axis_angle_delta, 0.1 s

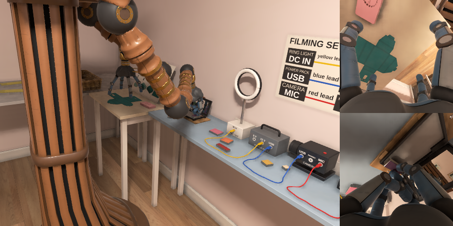R 682 165 51, 34 5 -94, 93 15 34, 0, tips 0 32 117, 13 0 181, 0 -6 152, -13 0 181. L 348 551 108, 0 0 -100, 0 -100 0, 195, tips 0 110 179, 110 0 179, 0 -110 179, -110 0 179. Camera -146 -1084 599, 43 83 -35, 90 -44 5

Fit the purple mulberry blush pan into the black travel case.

right position: 0.0 0.0 -0.6; rotation: -0.05 0.02 -1.00 0.4; gripper: 0.1; thumb: 0.0 0.1 0.1; index: -0.6 0.0 -0.3; middle: 0.0 -0.3 -0.3; ring: 0.7 0.0 -0.3
left position: 0.0 0.0 0.0
